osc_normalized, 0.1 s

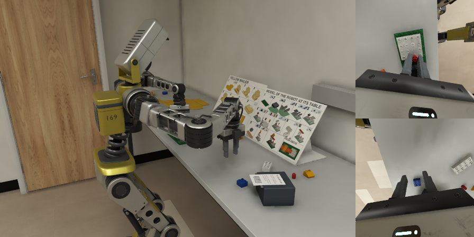R 370 -330 112, 0 0 -100, 99 15 0, 40. L 340 155 83, -7 -20 -98, -93 37 -1, 14. Base. Camera -233 -1291 644, 34 89 -32, 93 -37 -4

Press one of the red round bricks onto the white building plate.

[0.000, 0.000, 0.000, 0.000, 0.000, 0.000, 0.27, -0.002, -0.004, -0.018, 0.000, 0.000, 0.000, 1.00, 0.000, 0.000, 0.000]
